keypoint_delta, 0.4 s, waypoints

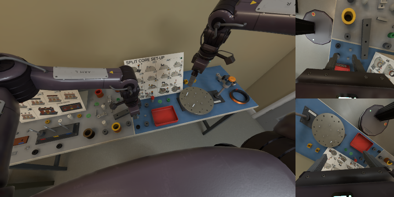R 243 398 409, 0 100 0, -61 0 -79, 110. L -79 569 289, 0 100 0, -35 0 94, 45. Base. Camera 711, 0 82 57, 100 0 0

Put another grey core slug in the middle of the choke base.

R500500500 L570567486499500500502500501
